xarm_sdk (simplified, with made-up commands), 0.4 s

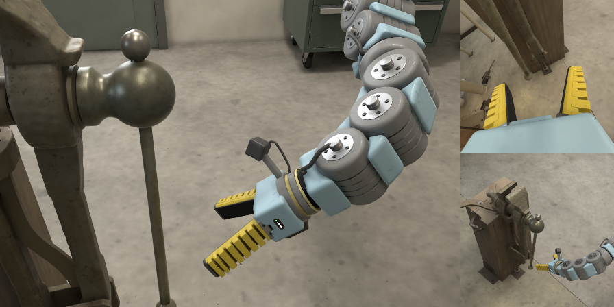R 446 -537 506, -40 -69 -60, -81 58 -13, 92. Base. Camera 816 -730 977, -68 41 -60, 51 86 0
arm.set_servo_cartesian([446.4, -536.6, 506.1, -168.2, -52.1, -135.0])
arm.set_gripper_position(849)
base.move(0.0, 0.0, 0.0)

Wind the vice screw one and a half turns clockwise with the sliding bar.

arm.set_servo_cartesian([437.0, -580.7, 527.2, -150.9, -67.4, -138.9])
arm.set_gripper_position(463)
base.move(-0.1, 0.0, 0.0)
